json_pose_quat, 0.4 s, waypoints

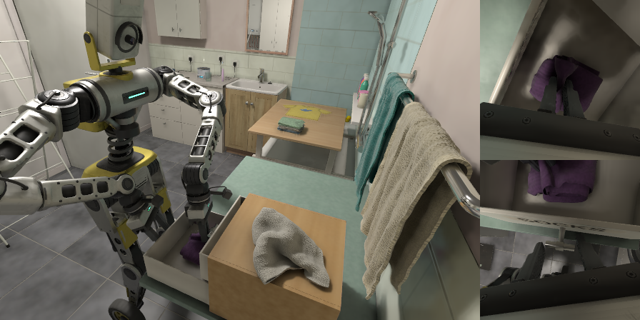R 321 -199 869, 43 19 -88, 34 -94 -3, 50. L 447 -155 874, 21 -15 -97, 27 -94 20, 12. Base. Camera 733 -630 1466, -31 81 -50, 92 38 4
{"right": {"position": [0.321, -0.199, 0.869], "rotation": [0.057, -0.957, -0.163, -0.234], "gripper": 0.050}, "left": {"position": [0.447, -0.155, 0.874], "rotation": [0.089, 0.981, 0.147, 0.092], "gripper": 0.012}, "base": [0.000, 0.000, 0.000]}

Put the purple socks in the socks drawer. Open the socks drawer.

{"right": {"position": [0.318, -0.199, 0.868], "rotation": [0.058, -0.958, -0.158, -0.230], "gripper": 0.030}, "left": {"position": [0.441, -0.136, 0.905], "rotation": [0.087, 0.981, 0.148, 0.091], "gripper": 0.034}}
